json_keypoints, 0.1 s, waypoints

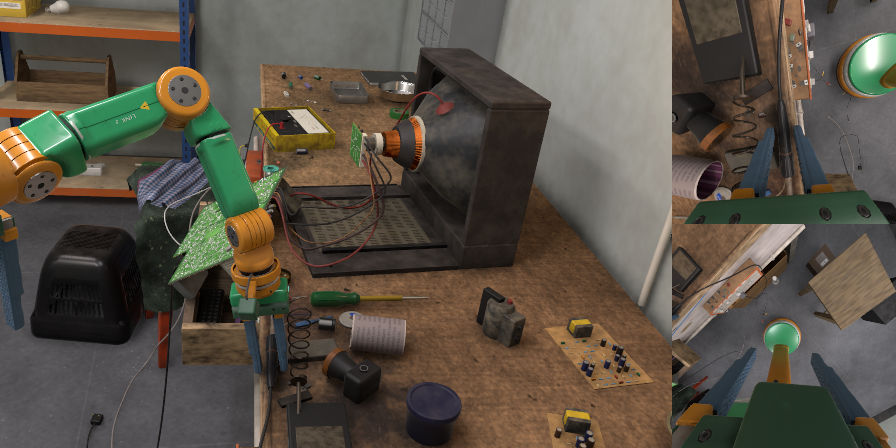R 279 6 291, 0 0 -100, 0 -100 0, 80. L 283 420 19, 15 9 -99, -73 -66 -17, 28. Camera 840 -201 706, -53 71 -47, 77 63 8
{"right": {"points": [279.0, 6.1, 410.8, 278.8, 55.9, 290.7, 278.9, -44.1, 290.8]}, "left": {"points": [265.2, 410.0, 137.3, 265.3, 404.8, 15.1, 300.1, 436.1, 23.0]}}

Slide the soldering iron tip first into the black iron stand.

{"right": {"points": [278.9, 6.1, 410.7, 278.8, 56.0, 290.7, 278.8, -44.0, 290.7]}, "left": {"points": [264.8, 411.7, 136.6, 265.3, 405.8, 14.4, 300.0, 437.3, 22.3]}}
